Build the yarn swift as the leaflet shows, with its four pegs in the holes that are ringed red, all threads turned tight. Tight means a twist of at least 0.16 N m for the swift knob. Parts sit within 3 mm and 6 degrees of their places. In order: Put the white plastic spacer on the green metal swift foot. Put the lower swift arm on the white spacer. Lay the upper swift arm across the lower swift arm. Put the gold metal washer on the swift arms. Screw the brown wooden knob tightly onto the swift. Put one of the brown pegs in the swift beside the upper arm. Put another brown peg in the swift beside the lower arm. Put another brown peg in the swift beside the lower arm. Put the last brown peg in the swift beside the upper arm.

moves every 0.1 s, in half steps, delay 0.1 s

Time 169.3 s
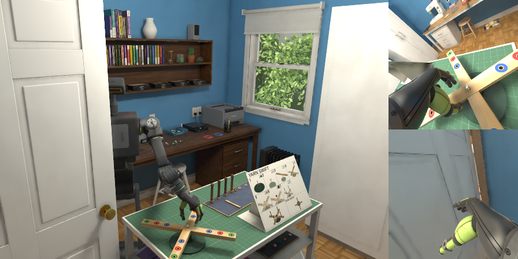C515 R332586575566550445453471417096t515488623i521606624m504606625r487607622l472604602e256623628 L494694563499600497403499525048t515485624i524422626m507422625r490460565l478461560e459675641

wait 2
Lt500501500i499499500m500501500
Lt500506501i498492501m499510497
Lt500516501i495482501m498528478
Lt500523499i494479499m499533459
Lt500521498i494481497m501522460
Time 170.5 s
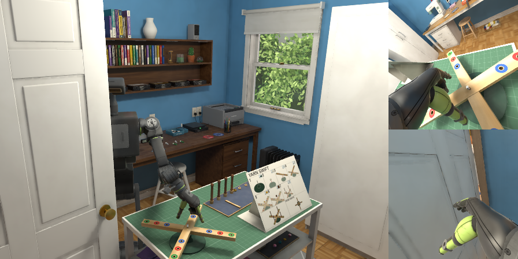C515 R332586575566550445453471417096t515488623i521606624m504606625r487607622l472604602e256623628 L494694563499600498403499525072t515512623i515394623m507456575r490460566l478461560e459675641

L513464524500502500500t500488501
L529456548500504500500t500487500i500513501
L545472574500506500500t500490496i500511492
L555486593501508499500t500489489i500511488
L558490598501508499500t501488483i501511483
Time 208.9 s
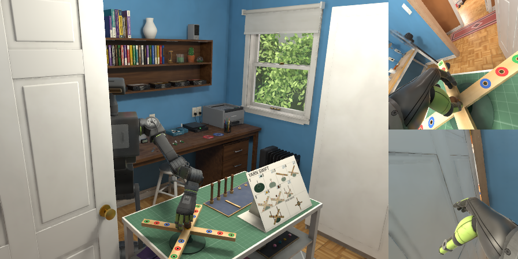C515 R333587575567550445453471417096t515488623i521606624m504606625r487607622l472604602e256623628 L487694550499600501531499595042t520484624i524426625m506426625r490460566l479460559e476664641

L561500489t490494500
L559502502499496499500t489488499
L547504524500496500500t493489499
L524502544499496499500t498498500
L499498552499496499500t501501500
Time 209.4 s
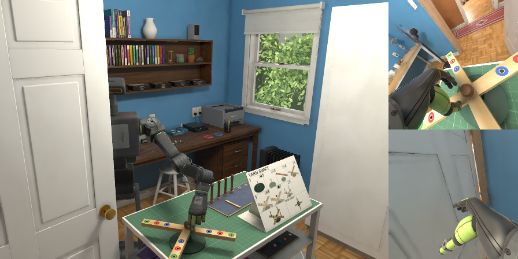C515 R333587574566551445453471417096t515488623i521606624m504606625r487607622l472604602e256623628 L500694550499600501527500596038t514479624i524426625m506426625r490460566l479460559e479658640

L475498543500496500500
L462500524500496500500
L451504513501496501500
L436504513503498503500i503506499
L432502518503500503500i503513499
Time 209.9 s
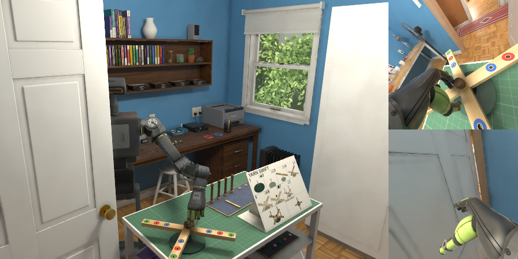C515 R334586574566551445453471417096t515488623i521606624m504606625r487607622l472604602e256623628 L495693558500600499520501598046t515480624i522414626m506425625r490460566l479460559e480669651

L437504519503500503500i501516499
L456504499501498501500m502512499
L478504471500498500500i500500501m501509499
L504506450501496501500i500497500m500502500
L525504446501496501500i499496500m500499500
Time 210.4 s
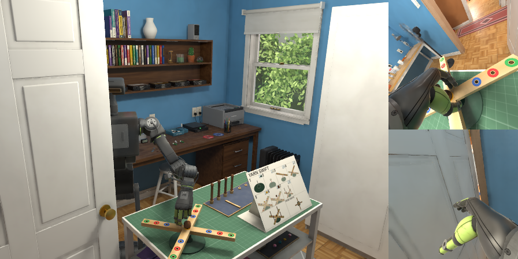C515 R332586576566550445453470417096t515488623i521606624m504606625r487607622l472604602e256623628 L483693557500600499519501598037t515480624i524429625m507427625r490460566l479460559e476672650

L539502463500496500500
L547500484499496499500
L558500495497494497500
L565500499t490494500
L562500511497496500500t489488500
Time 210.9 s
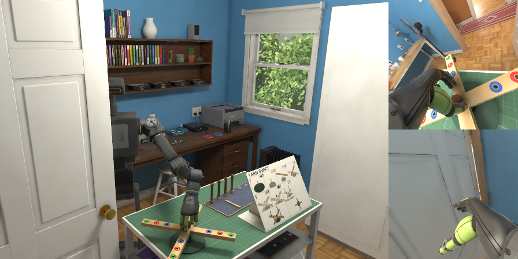C515 R332586576567550445453471417096t515488623i521606624m504606625r487607622l472604602e256623628 L493694549499600501514499599050t523491625i523426625m507426625r490460566l479460559e477662641

L543504531500496500500t493489499
L517504548499496499500t498498499
L492498551499496499500t500501500
L469498537500496500500
L458500517500496500500
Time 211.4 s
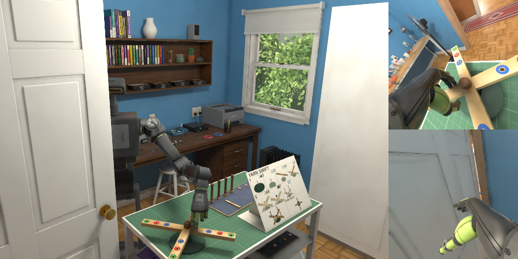C515 R333587575566550445453471417096t515488623i521606624m504606625r487607622l472604602e256623628 L500694557500600500510500599038t514479624i523426625m507426625r490460566l479460559e481667649

L451504505501496501500i501501500
L438504503503498503500i502505500
L431504508503500503500i503511500
L435504509501500501500i502515499
L455502492501498501500m501511498
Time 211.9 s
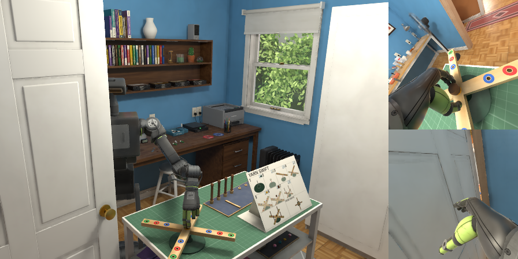C515 R333587574566551445453471417096t515488623i521606624m504606625r487607622l472604602e256623629 L487694558499600499505501600045t514481624i523425626m506417627r490460566l479460559e477674652

L478502471i501500500m500509498
L494504472500498500500m500502500
Li500497501m500499501
L501502499500500500500
hold
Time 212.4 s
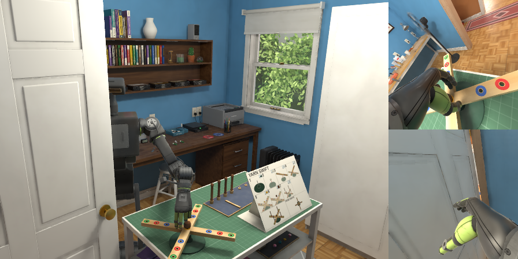C515 R333587575566550445453471417096t515488623i521606624m504606625r487607622l472604602e256623628 L482694554499600500503500600039t515481624i524426626m507427625r490460566l479460559e474672648

hold
hold
hold
L518502481500498500500
L536502466500496500500
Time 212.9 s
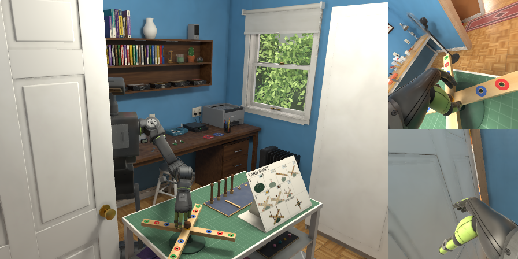C515 R332586575566550445453471417096t515488623i521606624m504606625r487607622l472604602e256623628 L482694554499600500503500600039t515480624i524426626m507426626r490460566l479460559e474672648

L546502473500496500500
L549502490500496500500
L559502499499494499500
L565502505497494497500t490493500
L561502521t489487500
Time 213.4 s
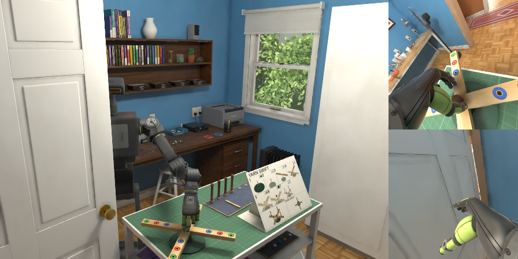C515 R331586575567550445453471417096t515488623i521606624m504606625r487607622l472604602e256623628 L494694549499600501499499600052t524493625i524426626m507426626r490460566l479460559e477664643

L539504538500498500500t492487499
L509502551500496500500t498498499
L482498550499494499500t500501500
L466500531
L458502509500496500500t502502500
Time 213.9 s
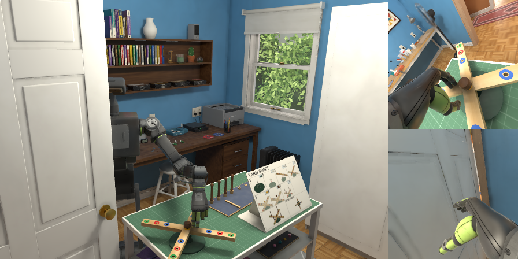C515 R333586575566550445453471417096t515488623i521606624m504606625r487607622l472604602e256623628 L499694558500600500495500600038t513479624i524426626m507426626r490460566l479460559e480670651

L449504498501496501500
L438504495501498504500i502503499
L431504499503500503500i503510499
L434502499501500501500i501514498m501504499
L455504486503498500500i500508499m501511498
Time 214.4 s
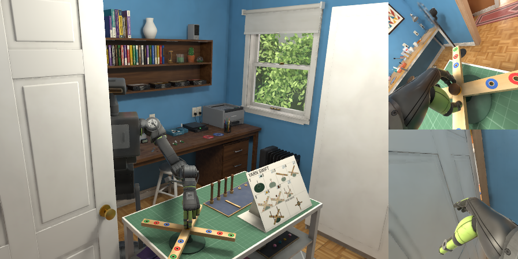C515 R333587575566551445453471417096t515488623i521606624m504606625r487607622l472604602e256623628 L486694557500600499490501599045t515481624i524424625m506417627r490460566l479460559e475675652

L487502465501496501500i500501500m500509498
L518504453501496501500i500497501m500502500
L539506457500496500500m500499500
L551502477499496499500
L552500498497496500500
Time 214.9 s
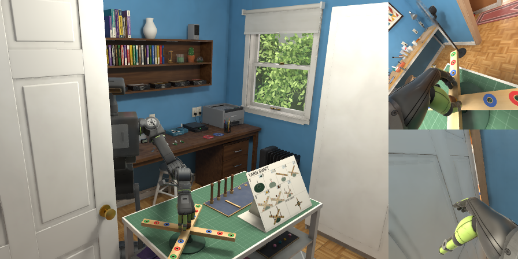C515 R333587575566550445453471417096t515488623i521606624m504606625r487607622l472604602e256623628 L487694548499600501486499599041t517483624i524426625m507427625r490460566l479460559e473668643

L558500512499496499500t494496500m500499500
L564500518499496499500t490494500
L558500529499496499500t486487499
L534504542500496500500t491486498
L502504549500496500500t498497499
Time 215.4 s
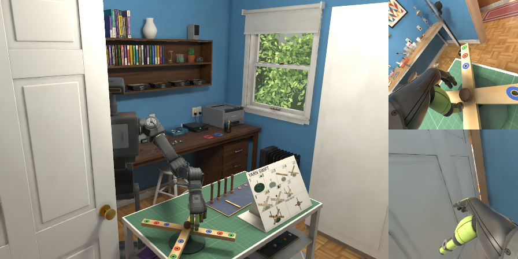C515 R333586575567550445453470417096t515488623i521606624m504606625r487607622l472604602e256623628 L499694552499600500483500598041t516482625i524426625m507426625r490460566l479460559e477667645

L478498545499496499500t501501500
L462498527500496500500t503503501
L456500505500496500500
L450504491501496501500
L439504485501498501500i502504499
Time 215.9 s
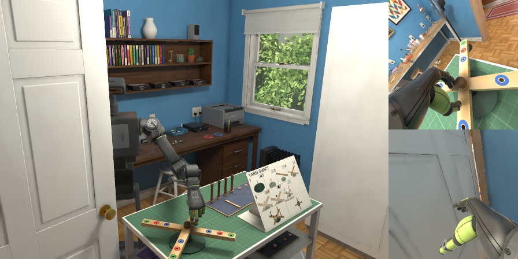C515 R333586575566550445453470417096t515488623i521606624m504606625r487607622l472604602e256623628 L495694560501600499477501597042t514480624i521420626m507426625r490460566l479460559e477674653

L433504488501498501500i501511499
L436502491i501513499
L459504479501498501500i500508499m501510499
L491502463i501500500m500509499
L522502457500496500500m500502500
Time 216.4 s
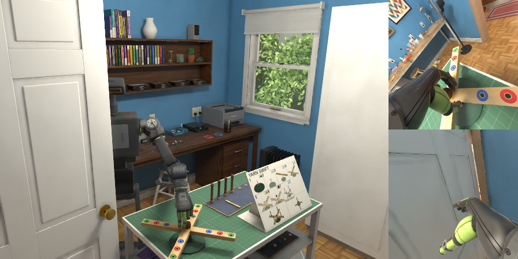C515 R332586575567550445453471417096t515488623i521606624m504606625r487607622l472604602e256623628 L483694555500600500474500597039t515480624i524429625m506425625r490460566l479460559e471675649

L546504464500496500500i500497501m500499500
L554502485499496501500
L552500507499496501500
L557500519499494499500
L562502525t490495499
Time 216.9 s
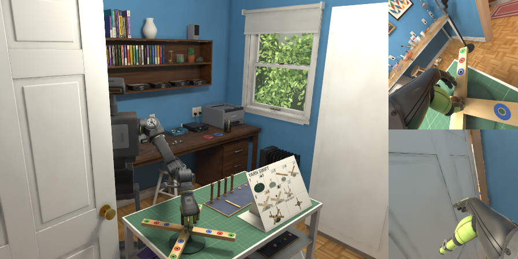C515 R332587575566550445453471417096t515488623i521606624m504606625r487607622l472604602e256623628 L491694548498600500471499596044t525485625i524426626m506426625r490460566l479460559e472669643

L556502538500496497500t486488499
L533502546500496500500t488485498
L499504544500496500500t498496500
L475500531499496499500t502501500
L459498513500496500500
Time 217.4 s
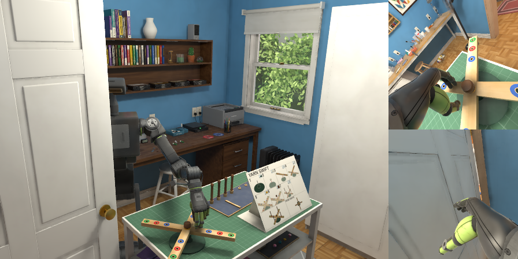C515 R333586575566551445453471417096t515488623i521606624m504606625r487607622l472604602e256623628 L500695558499600500466500594037t512478624i524426626m506426625r490460566l479460559e477673652

L455500495500496500500
L456502485500496500500
L449504481501498501500
L445502482501498501500i501507499
L447500482501498501500i500507499
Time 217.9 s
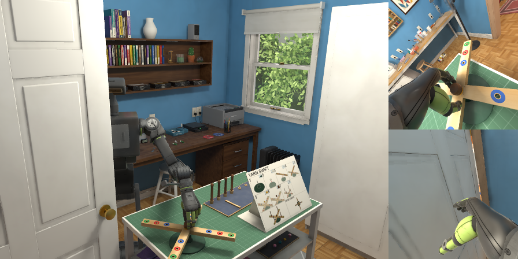C515 R333587575566551445453471417096t515488623i521606624m504606625r487607622l472604602e256623628 L489694556500600500462500592043t515480624i524423626m506421626r490460566l479460559e471675649

L467500476500496500500i500502499m500506499
L494502472500496500500i500499500
L525502474500496500500m500501500
L547504484500496500500
L554502502500494500500
